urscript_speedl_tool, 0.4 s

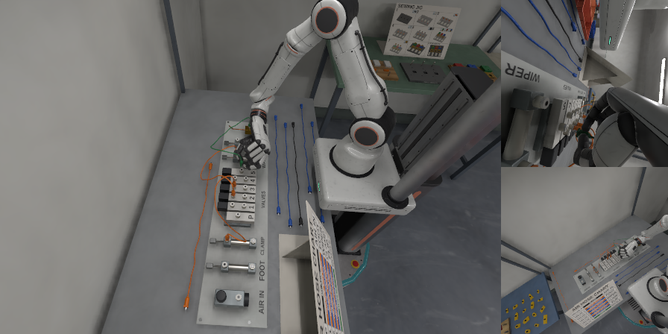R 7 800 602, -66 52 -54, 61 -4 -79, 0, tips 25 50 154, 26 77 156, 9 64 89, -15 60 80, -31 59 73. Base. Camera 903, 5 80 59, 100 -6 0

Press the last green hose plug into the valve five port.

speedl(in_tool([0.003, 0.002, 0.001, 0.00, 0.00, 0.00]), a=5)
rq_move(255)
set_thumb([0.001, -0.015, 0.008])
set_index([-0.006, 0.017, 0.010])
set_middle([0.000, 0.002, -0.003])
set_ring([0.001, 0.003, -0.003])
set_little([0.001, 0.003, 0.000])
set_base([0.000, 0.000, 0.000])
